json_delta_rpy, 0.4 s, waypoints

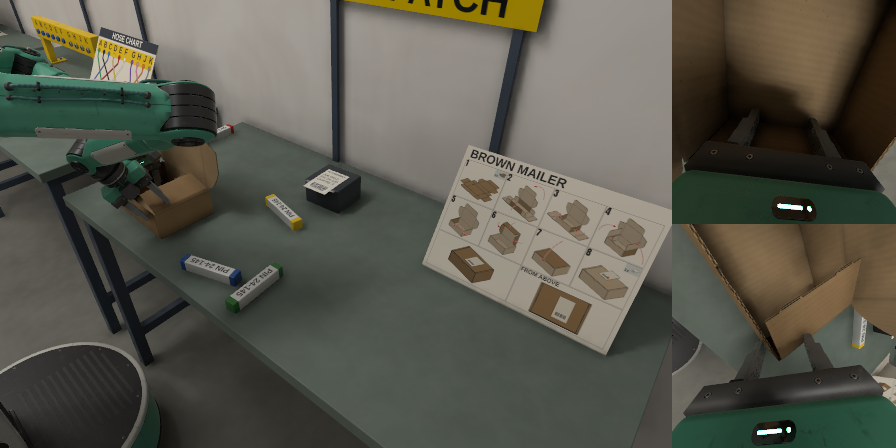R 434 -135 86, 47 -15 -87, 84 -23 49, 58. L 502 65 15, 0 -1 -100, -100 0 0, 70. Base. Camera 34 -1159 758, 58 56 -59, 68 -73 -1

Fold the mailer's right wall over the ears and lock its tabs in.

{"right": {"position": {"x": 2.0, "y": 19.0, "z": -5.5}, "rotation": {"roll": 1.0, "pitch": 11.0, "yaw": 3.9}}, "left": {"position": {"x": -0.5, "y": 0.9, "z": -12.8}, "rotation": {"roll": -0.1, "pitch": 0.1, "yaw": 0.1}}, "base": {"forward": 0.1, "left": 0.0, "turn_left": 0.0}}
